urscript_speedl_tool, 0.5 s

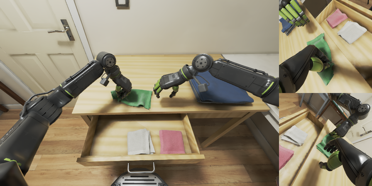R 127 445 371, -4 100 8, -100 -4 0, 49, tips 15 15 124, 21 79 125, 4 79 125, -12 79 122, -27 81 109. L -103 493 405, -31 95 1, -95 -31 4, 0, tips 15 -37 125, 20 -52 126, 4 -53 126, -13 -48 122, -28 -49 109. Base. Head 0 49. Camera 1347, 0 75 66, 100 0 0

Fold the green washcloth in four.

speedl(in_tool([0.000, 0.000, 0.000, 0.00, 0.00, 0.00]), a=5) # right
rq_move(125) # right
set_thumb([0.000, 0.000, 0.000]) # right
set_index([0.000, 0.000, 0.000]) # right
set_middle([0.000, 0.000, 0.000]) # right
set_ring([0.000, 0.000, 0.000]) # right
set_little([0.000, 0.000, 0.000]) # right
speedl(in_tool([0.000, 0.015, -0.017, 0.00, 0.00, 0.00]), a=5) # left
rq_move(255) # left
set_thumb([0.000, 0.000, 0.000]) # left
set_index([0.000, 0.000, 0.000]) # left
set_middle([0.000, 0.000, 0.000]) # left
set_ring([0.000, 0.000, 0.000]) # left
set_little([0.000, 0.000, 0.000]) # left
set_base([0.000, 0.000, 0.000])
set_head([0.00, 0.00])
